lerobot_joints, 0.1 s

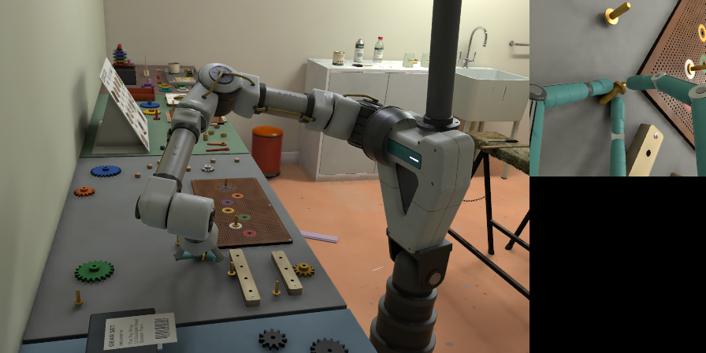R joints 113 15 -126 85 -78 106 52, 486 -187 15, -25 -68 -69, -93 -3 36, 16, tips 0 -13 200, 15 8 200, -12 7 199. Torso joints 245. Base. Camera 741 794 625, -35 -86 -37, -93 36 6
{"j1.pos": 112.8, "j2.pos": 15.2, "j3.pos": -125.8, "j4.pos": 85.4, "j5.pos": -77.8, "j6.pos": 106.4, "j7.pos": 51.8, "grip.pos": 9, "thumb_x.pos": 0.0, "thumb_y.pos": -12.5, "thumb_z.pos": 199.6, "index_x.pos": 15.1, "index_y.pos": 8.5, "index_z.pos": 199.8, "middle_x.pos": -11.8, "middle_y.pos": 6.7, "middle_z.pos": 199.5, "t1.pos": 244.8, "forward.pos": 0.0, "left.pos": 0.0, "turn_left.pos": 0.0}

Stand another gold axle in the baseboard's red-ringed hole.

{"j1.pos": 112.8, "j2.pos": 15.3, "j3.pos": -125.8, "j4.pos": 85.5, "j5.pos": -77.9, "j6.pos": 106.3, "j7.pos": 51.8, "grip.pos": 8, "thumb_x.pos": 0.0, "thumb_y.pos": -10.6, "thumb_z.pos": 200.3, "index_x.pos": 15.1, "index_y.pos": 8.6, "index_z.pos": 199.7, "middle_x.pos": -8.6, "middle_y.pos": 4.8, "middle_z.pos": 199.5, "t1.pos": 244.7, "forward.pos": 0.0, "left.pos": 0.1, "turn_left.pos": 0.0}
